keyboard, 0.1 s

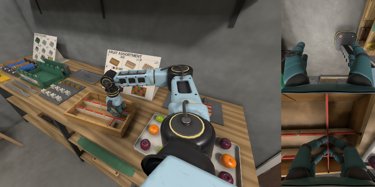R -130 504 467, 5 100 -2, 94 -5 -34, 0, tips 19 -7 130, 19 6 131, -19 6 130, -19 -7 131. L -416 261 -302, 0 100 0, 46 0 89, 112, tips 19 66 131, 19 -66 131, -19 -66 131, -19 66 131. Base. Head -62 38. Camera 557, 0 61 79, 100 0 0

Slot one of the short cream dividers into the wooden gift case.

R> thumb 0 -5 1 index 0 7 3 middle 0 7 2 ring 0 -7 3
